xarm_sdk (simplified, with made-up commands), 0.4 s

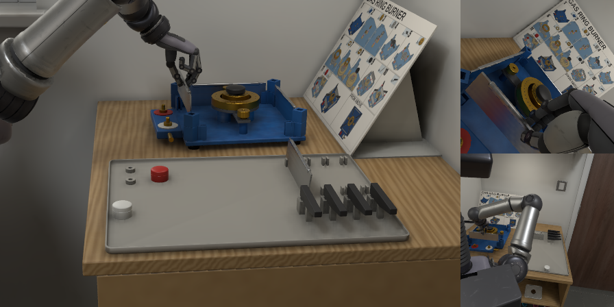R 487 -91 112, 7 -1 -100, 91 -41 7, 2, tips 12 31 104, 19 46 105, 5 46 106, -8 36 47. Base. Camera -393 -1390 549, 57 74 -36, 79 -61 2
arm.set_servo_cartesian([487.1, -91.0, 111.9, 176.0, -1.0, 65.5])
arm.set_gripper_position(25)
arm.move_thumb(12.4, 31.3, 104.2)
arm.move_index(19.5, 46.5, 105.5)
arm.move_middle(5.0, 46.1, 106.0)
arm.move_ring(-8.3, 35.6, 47.1)
base.move(0.0, 0.0, 0.0)

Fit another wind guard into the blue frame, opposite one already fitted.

arm.set_servo_cartesian([487.0, -91.4, 104.2, 176.0, -0.9, 65.6])
arm.set_gripper_position(0)
arm.move_thumb(13.7, 43.9, 99.8)
arm.move_index(18.3, 40.4, 103.3)
arm.move_middle(4.5, 39.6, 102.7)
arm.move_ring(-8.3, 36.6, 47.1)
base.move(0.2, -0.1, 0.0)
